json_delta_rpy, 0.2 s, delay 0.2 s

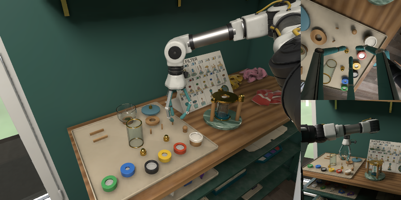R 317 -526 121, 0 0 -100, -63 78 0, 38, tips 0 -26 199, 22 12 200, -22 13 199. Base. Camera 197 157 575, 28 -84 -47, -95 -29 -6

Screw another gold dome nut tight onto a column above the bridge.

{"arm": {"position": {"x": 7.0, "y": 4.2, "z": -16.8}, "rotation": {"roll": -0.1, "pitch": 0.0, "yaw": 3.5}}}
